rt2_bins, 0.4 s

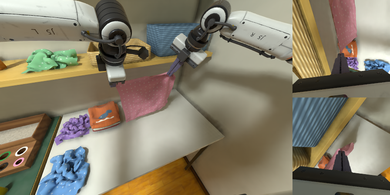R 581 -235 1151, 49 16 -86, -64 -60 -48, 2. L 541 50 1149, 52 21 -83, -82 -12 -55, 2. Base. Head -12 40. Camera 153 -18 1377, 75 -16 -64, -21 -98 0

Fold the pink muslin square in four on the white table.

0 130 126 113 127 131 128 253 130 126 113 127 132 127 247 128 128 128 128 128
